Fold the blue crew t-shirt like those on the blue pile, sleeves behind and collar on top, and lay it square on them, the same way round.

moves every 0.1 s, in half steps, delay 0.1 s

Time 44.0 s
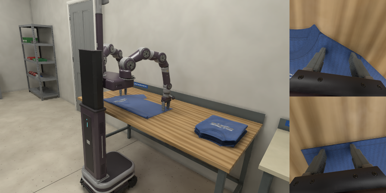C518 R561657644500600500432500427064e538535631 L446657750500600500568500573064e433537723

R494508498 L500510497
R495508496 L498510496
R497508497 L498508496
hold
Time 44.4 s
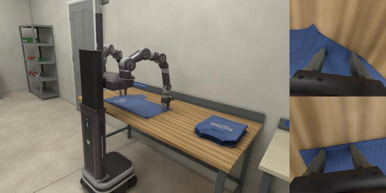C518 R560658644501600500432501427064e538536632 L446659750500600500568500573064e434538723

hold
R497506497499500502490 L498504499499500502490
R495506496499500502490 L497504497499500502490
R497506497499500502496 L498504496500500500490
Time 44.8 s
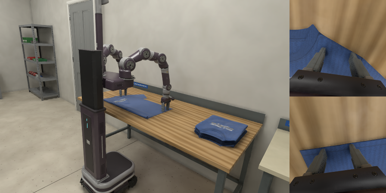C518 R560659644501600500432500427054e538536632 L446659750500600500568500573054e434539723

hold
L498504496500500500503
hold
hold
